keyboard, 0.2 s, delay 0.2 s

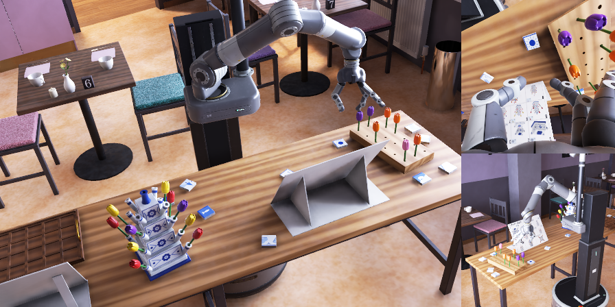R 394 1081 1691, -3 98 -22, 100 2 -4, 46, tips 0 -36 175, 30 123 158, 0 34 178, -30 124 157. Base. Camera 1296, -6 60 80, 99 10 0

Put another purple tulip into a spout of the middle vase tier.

> d36 f11 w31
